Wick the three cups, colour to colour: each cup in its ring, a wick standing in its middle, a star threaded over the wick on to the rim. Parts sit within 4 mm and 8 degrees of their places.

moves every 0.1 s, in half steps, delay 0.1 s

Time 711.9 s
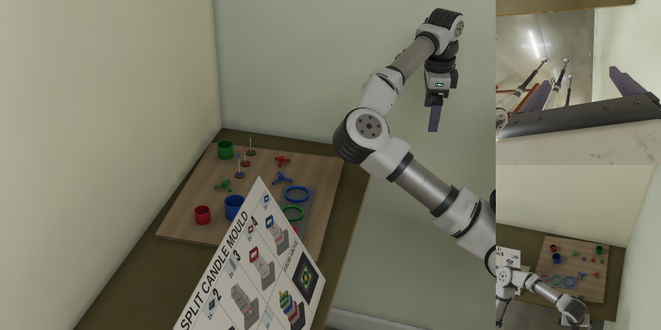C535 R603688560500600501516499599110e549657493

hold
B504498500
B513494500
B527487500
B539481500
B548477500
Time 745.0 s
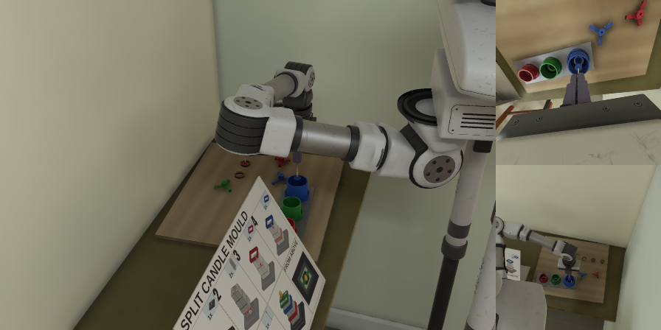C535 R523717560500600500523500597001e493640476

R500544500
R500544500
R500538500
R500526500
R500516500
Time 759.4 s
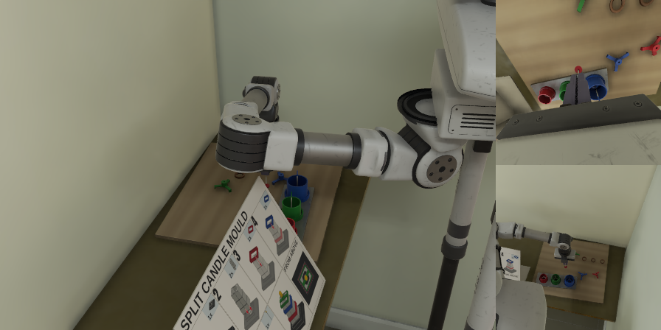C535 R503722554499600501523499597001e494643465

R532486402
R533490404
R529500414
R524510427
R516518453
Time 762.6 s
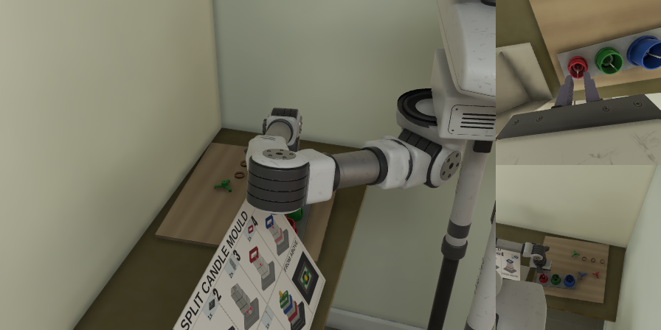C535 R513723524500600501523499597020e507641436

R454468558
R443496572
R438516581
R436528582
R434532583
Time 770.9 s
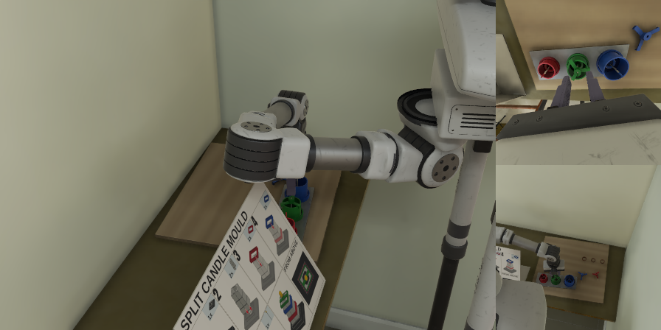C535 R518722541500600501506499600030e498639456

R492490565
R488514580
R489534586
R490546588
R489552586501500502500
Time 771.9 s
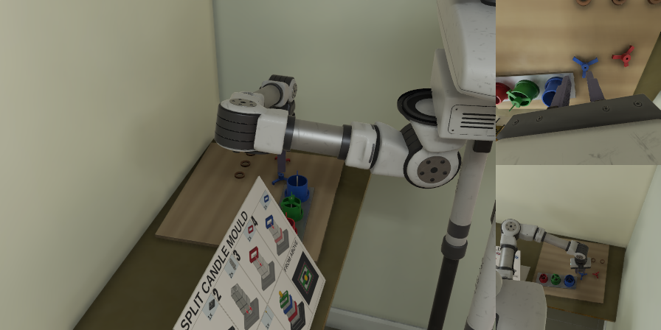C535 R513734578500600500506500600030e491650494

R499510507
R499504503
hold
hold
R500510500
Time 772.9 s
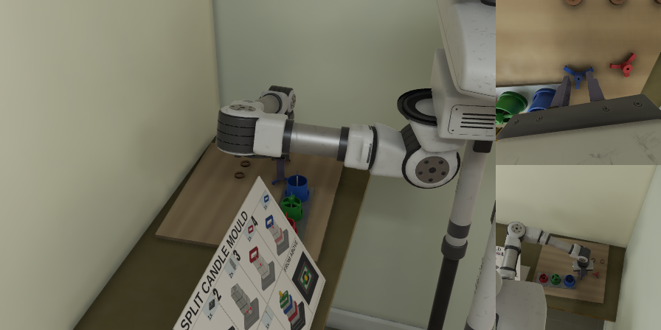C535 R513742581500600501506499600030e491655497

R500506500
hold
R500500500
R500500500500500500480
hold
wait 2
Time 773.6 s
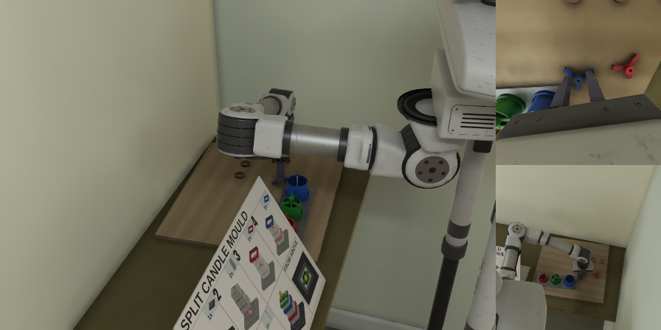C535 R513744581500600501506499600024e491656497

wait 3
R500502500500500500495
hold
hold
R500486500
R500466500
R502438495500506500500
R505420487500514500500
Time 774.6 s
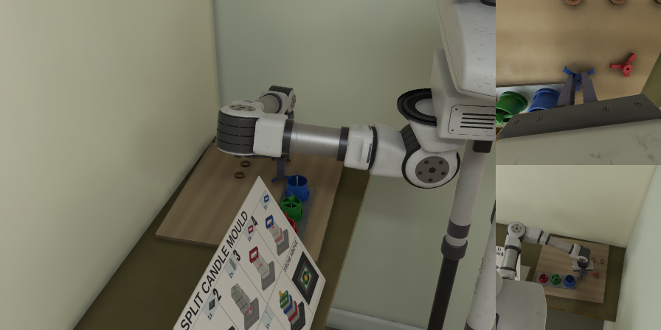C535 R513740581500600501506499600015e491654497

R512412477500520500500
R518418463499524498500
R526432446499526498500
R533452432500524500500
R533476432498524501500
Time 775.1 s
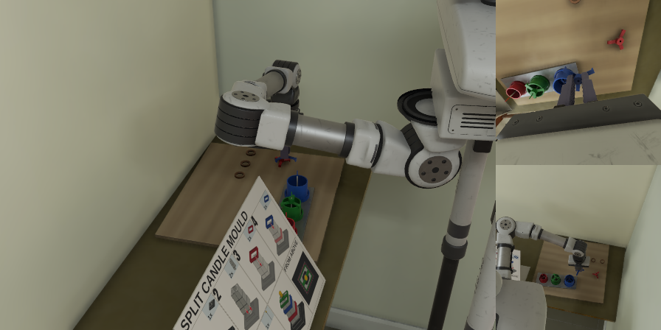C535 R517720573500600501524499597015e492642487

R528496441497524499500
R518512463499522498500
R510520482500518500500
R503514497500510500500
R501504502500504500500
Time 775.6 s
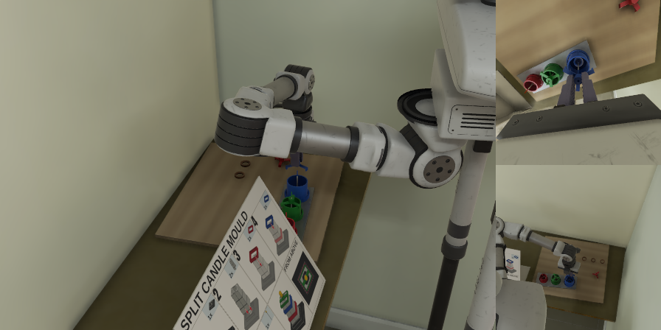C535 R523719560500600501542499591015e493641477

hold
hold
R500508500
R500516500
R500524500
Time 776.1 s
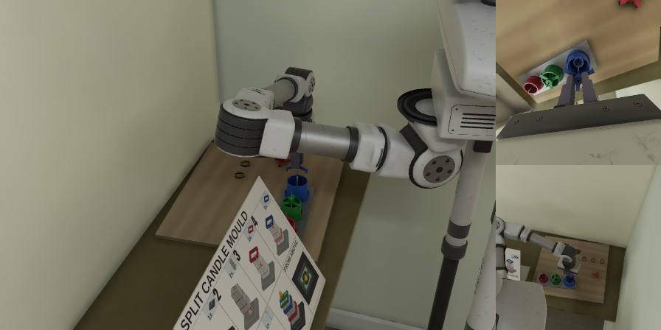C535 R523720560500600501544499590015e492641477

R500526500
R500528500
R499530498
R500526500
R500522500
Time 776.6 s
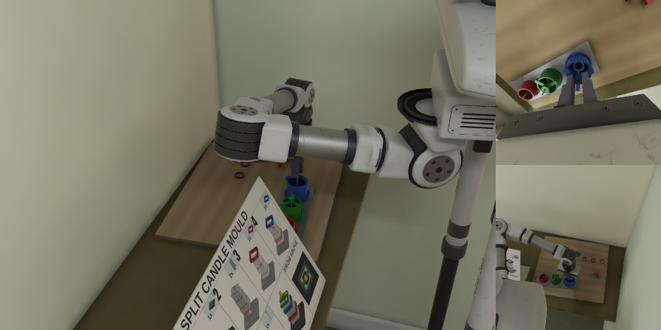C535 R523728560500600501544499590015e492645478

R500516500
R500512500
R500508500
R500504500500500500516
hold
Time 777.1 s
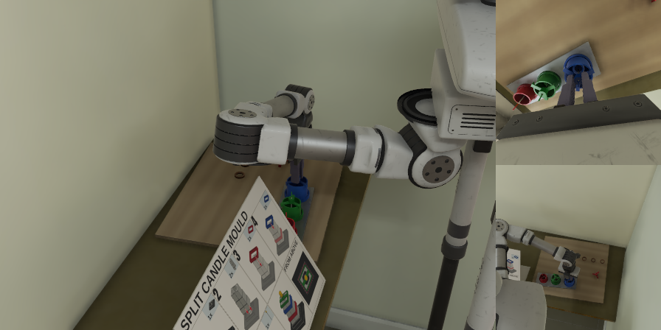C535 R523731560500600501544499590015e491647479

hold
hold
hold
hold
R500484500
R498464501
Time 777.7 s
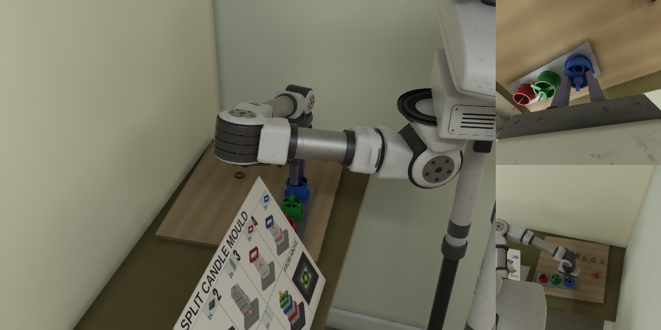C535 R523731560500600501544499590031e491647479

R499442503
R500430509
R495440528500492500500
R489462549500482500500
R484494571500474500500
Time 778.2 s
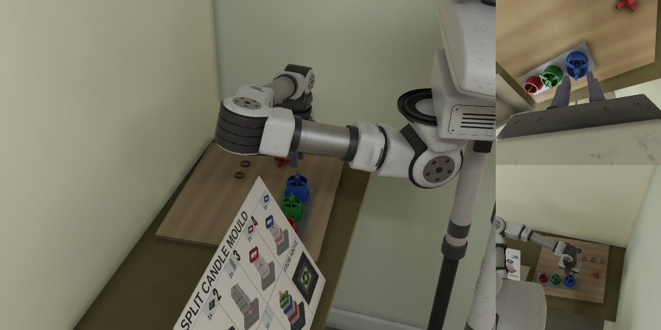C535 R522717563500600501542499591031e493640479

R482522585500470500500
R480540591500468500500
R481548588500468500500
R482554585500468500500
R483556583501468502500
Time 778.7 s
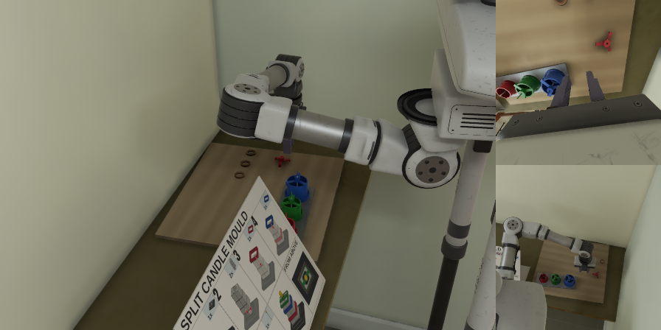C535 R518722584500600500517500599031e492644499

R483552574501468502500
R488548560500470500500
R491536539502472499500
R495526522503478501500
R497512508501486502500
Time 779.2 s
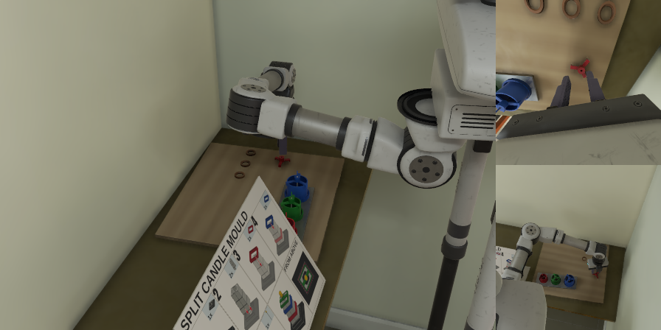C535 R514735601501600500489500599031e495653516

hold
R500500500
hold
R500502500
R500510500
R502520499
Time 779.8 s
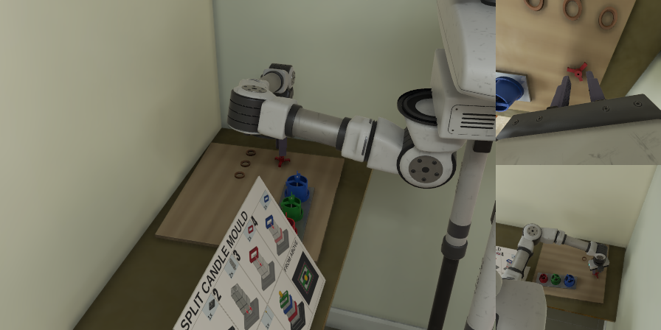C535 R514737603500600500483500598031e496654517

R502528499
R500530500502502499500
R498522501
R500514500500500500500
R500506500
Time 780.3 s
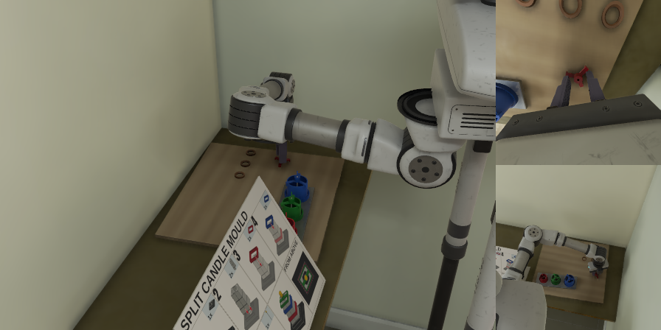C535 R514743602500600501483499599031e495658517

hold
hold
R500500500500500500479
hold
hold
hold
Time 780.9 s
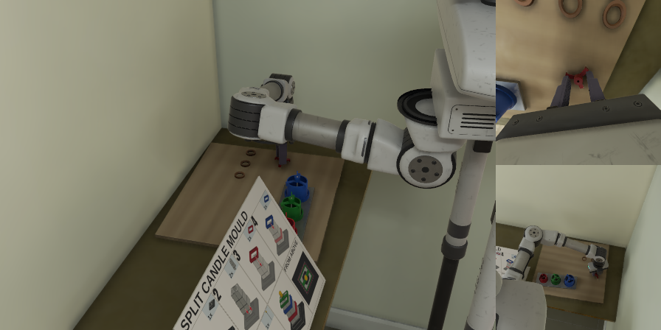C535 R514744603500600501483499599030e495658517

hold
R500502500
hold
R500500500500500500495
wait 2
R499482498
R500460496500502500500
R500432487500510500500
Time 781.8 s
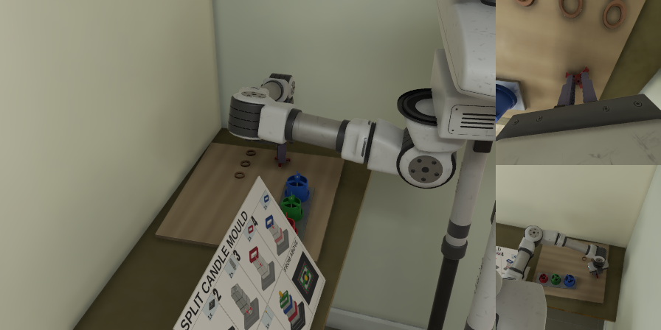C535 R514743602500600501483499599014e495658517

R502418471500518500500
R500418447500524500500
R499432426500528500500
R499452406500532500500
R500468394497532499500
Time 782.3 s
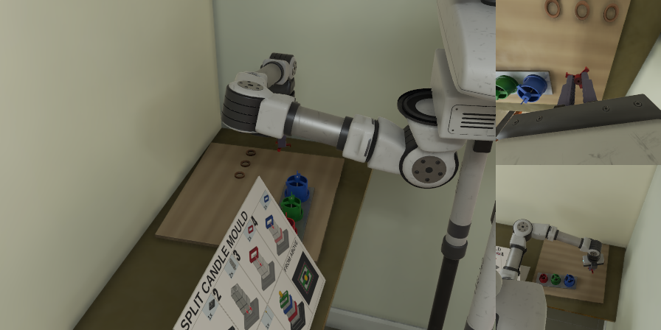C535 R514724592500600501500499600014e493646505

R502480389497532499500
R501486387499532498500
R501488387500532500500
R501488387498532501500
R501488387497532499500
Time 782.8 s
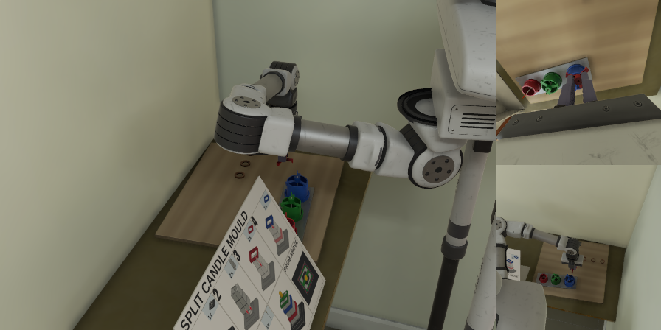C535 R514718563500600502529499596014e493640476

R500488388499532498500
R499494386500530500500
R500502390498530501500
R503518404497532499500
R501532425497532499500
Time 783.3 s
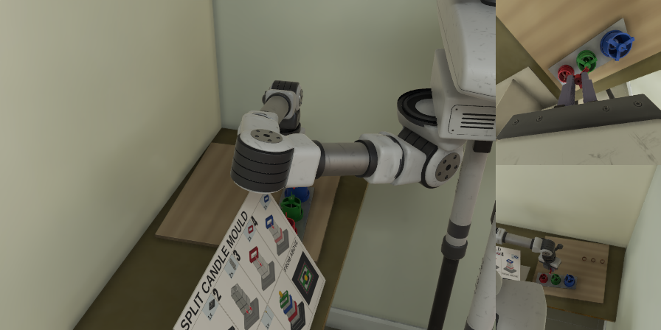C535 R514716533499600501555499583014e502639444

R499536454500528500500
R500530480500522500500
R500518496500512500500
hold
hold
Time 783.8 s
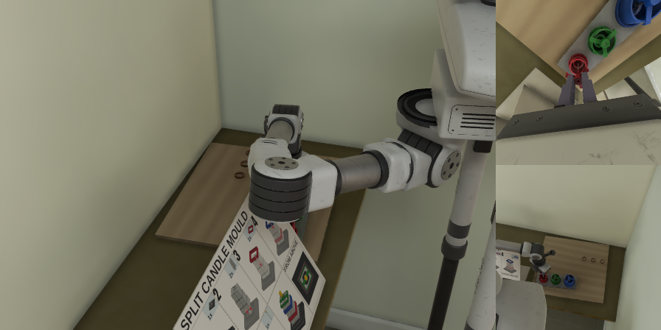C535 R514723522500600501573500569014e508644434

hold
R498508501
R498516501498502501500
R500522500
R500526500500500500500
R500528500
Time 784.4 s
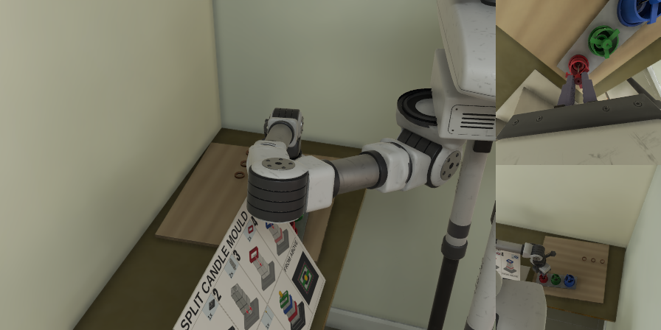C535 R514726522500600500573500568014e507645435

R500528500
R500526500
R500522500
R500516500
R500512500
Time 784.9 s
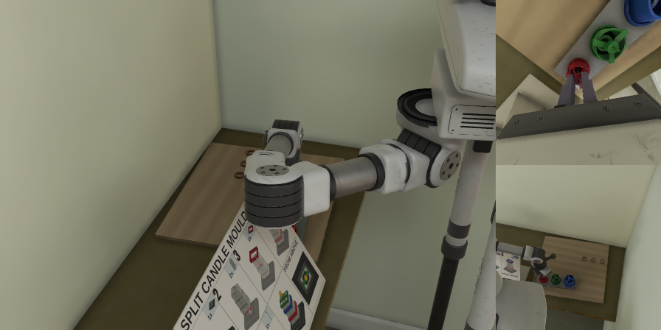C535 R514733522500600500573500568014e505649436

R500508500
R500504500500500500516
hold
hold
hold
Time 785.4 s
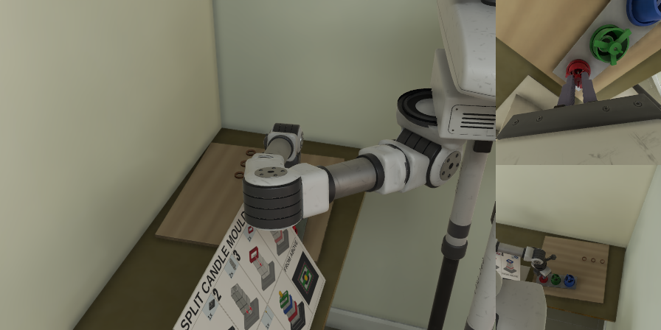C535 R514735522500600500573500568014e505650436

hold
hold
hold
hold
R500484500
R500466500
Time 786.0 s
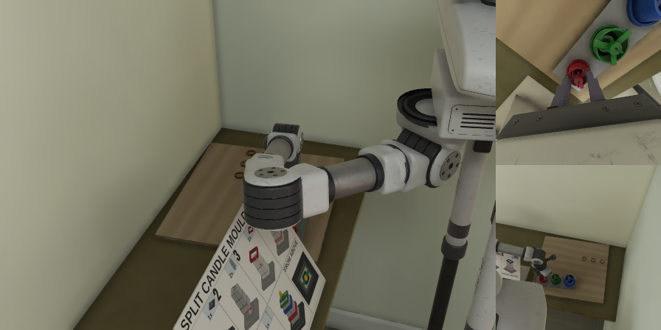C535 R514735522500600500573500568030e505650436

R496444502
R488426503
R468420508
R450426512
R445440514
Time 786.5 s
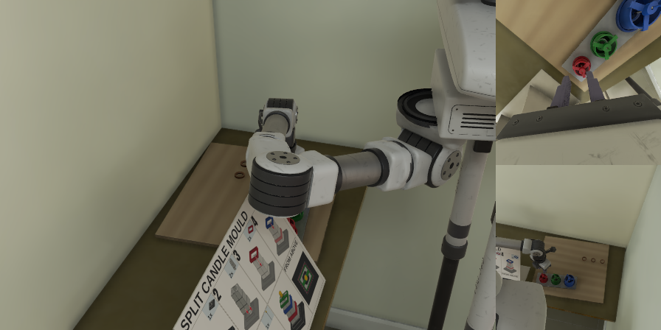C535 R509717524499600500573500568030e508642434

R450454512
R463468510
R477480506
hold
hold
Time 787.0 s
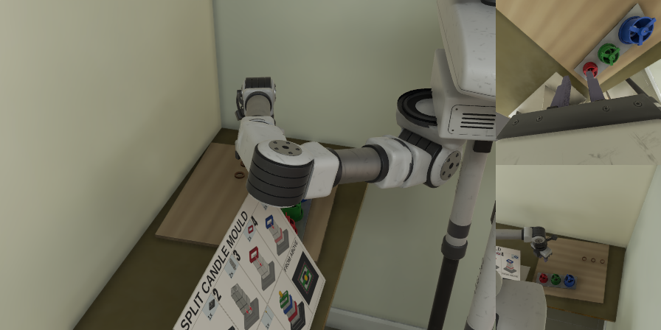C535 R499708526500600500573500568030e508638436

hold
hold
hold
hold
hold
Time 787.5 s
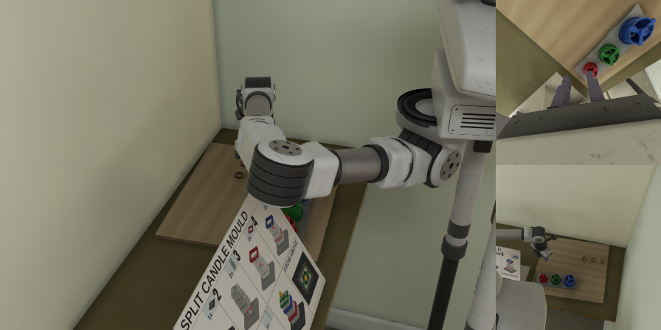C535 R499708526500600500573500568030e508638436

hold
hold
hold
hold
hold
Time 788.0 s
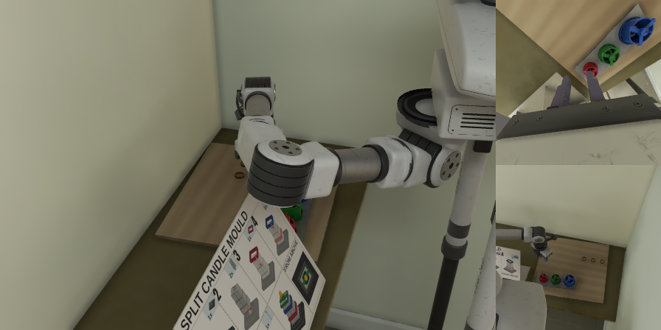C535 R499708526500600500573500568030e508638436

done
